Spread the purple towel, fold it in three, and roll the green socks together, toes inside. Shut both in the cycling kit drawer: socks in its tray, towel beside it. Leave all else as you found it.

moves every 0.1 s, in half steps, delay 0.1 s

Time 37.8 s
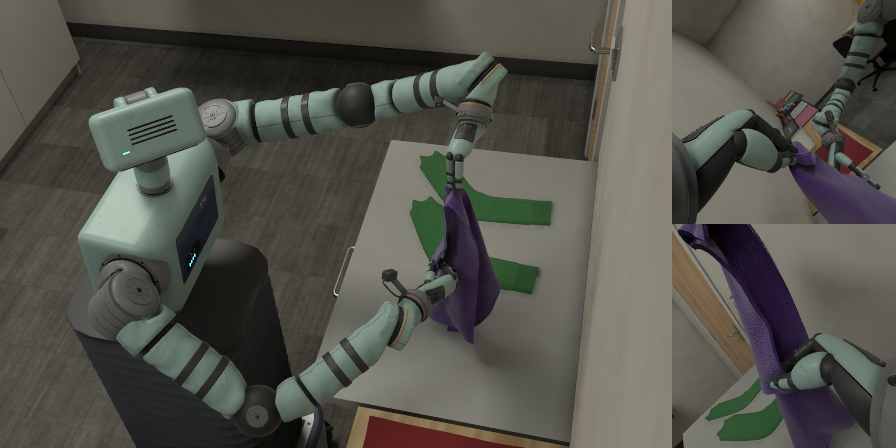C547 R516824516499530595600499501000t511532606i516544606m504544607e428830443 L524774520488594467531535588000t512467605i518460605m503459605e481772582

Ri499475487
Rt505539480
hold
hold
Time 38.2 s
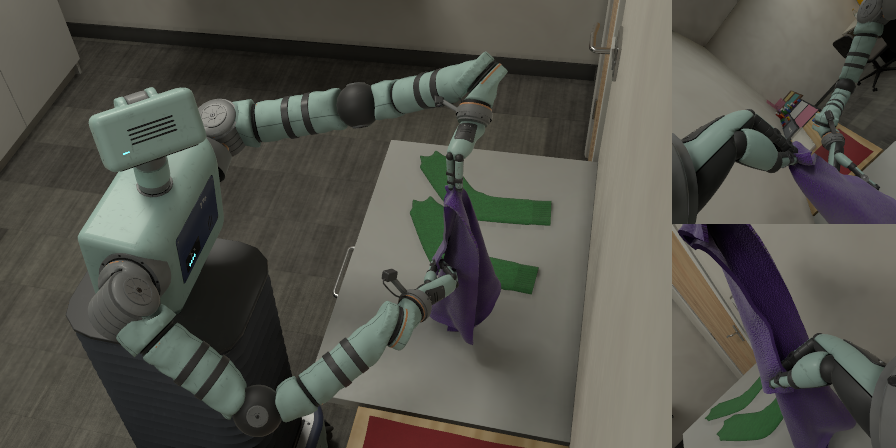C547 R516824516499530595600499501000t512533606i518544606m504544607e428830443 L524774520488594467531535588000t512467605i518460605m503459605e481772582

hold
hold
hold
hold
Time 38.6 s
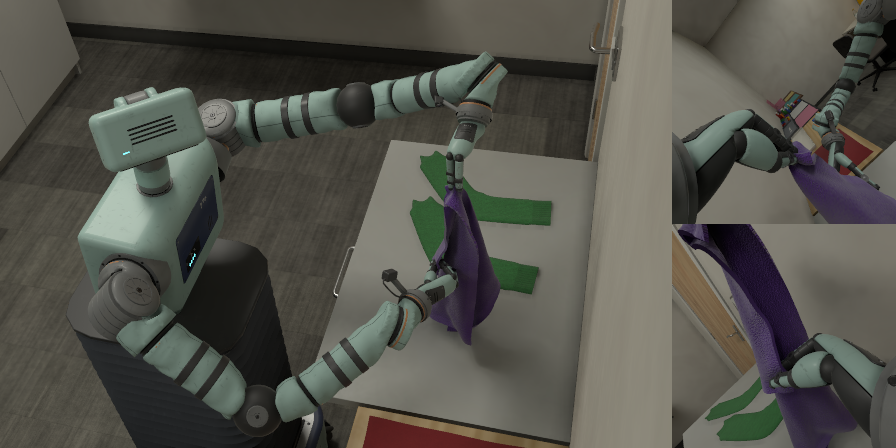C547 R516824516499530595600499501000t513533606i518544606m504544607e428830443 L524774520488594467531535588000t512467605i518460605m503459605e481772582

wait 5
R494482485490504492500 L497496503496488499500
R492466468480510485500 L502494505492474497500e508540539
R490452454472514478500 L508492509490464499500
R489442446465516473500 L510490508487458500500
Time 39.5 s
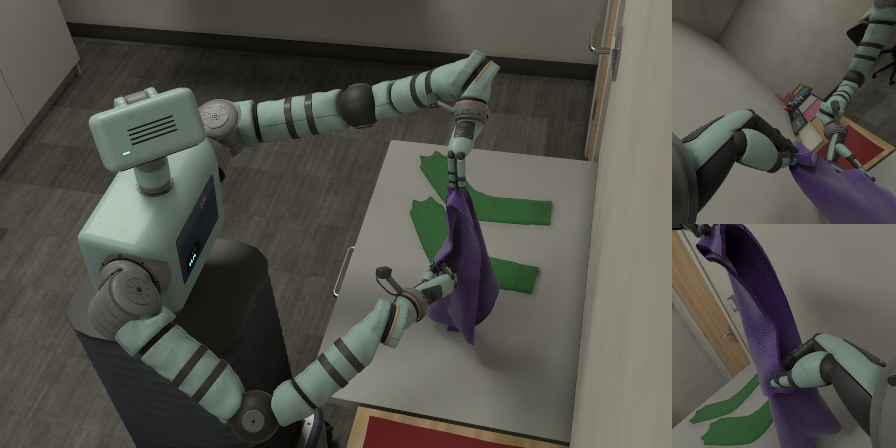C547 R515818510509542590599489495000t513533606i518544606m504544607e427826437 L526773521495592462516538591000t512467605i518460605m503459605e482780591

R488440443461516472500 L510490508487456500500
R488442443461516472500 L512492508487454500500
R490442444461518472500 L513492506485454499500
R494440443463518473500 L515490505485454499500
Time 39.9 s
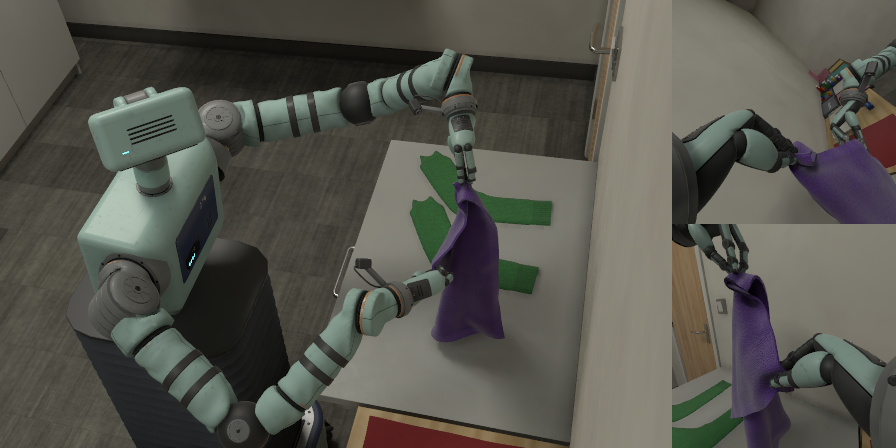C547 R514808498529561574594468490000t513533606i518544606m504544607e425820429 L529772522508589455488546588000t512467605i518460605m503460605e481785600

R512438447463516473500 L527490503486456497500
R533438452463516473500 L540490499486458493500e499520504
R556440460468514476500 L554492495484464490500e502518488
R573440466473512480500 L566494493485470489500
